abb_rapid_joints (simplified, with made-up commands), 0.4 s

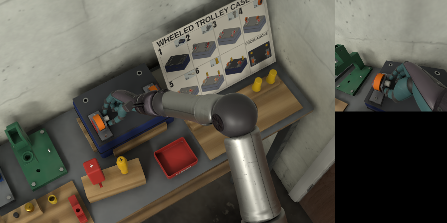R joints -10 54 15 89 -86 -22 102, 582 354 915, -22 60 -77, 94 35 0, 15, tips 15 26 124, 15 68 125, 7 44 74, -10 40 66, -21 39 59. Torso joints 711. Base. Camera -82 262 2330, 42 -6 -91, -17 -99 -1
MoveAbsJ [-10.3,53.8,15.4,88.8,-85.7,-22.3,102.0], v10, fine, tool0;
g_MoveTo 15.0;
Set_thumb [15.0,25.6,124.4];
Set_index [15.0,67.6,125.3];
Set_middle [6.7,43.7,74.0];
Set_ring [-9.8,40.3,65.7];
Set_little [-21.2,39.0,59.4];
Set_torso [711.3];
Set_base [0.0,0.0,0.0];

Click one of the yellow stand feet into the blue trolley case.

MoveAbsJ [-10.7,46.8,11.2,90.8,-96.6,-24.3,114.1], v150, fine, tool0;
g_MoveTo 23.2;
Set_thumb [15.0,20.7,124.4];
Set_index [15.0,73.6,125.3];
Set_middle [6.6,43.8,74.3];
Set_ring [-9.9,40.5,65.7];
Set_little [-21.2,38.9,59.7];
Set_base [-0.1,0.1,0.0];
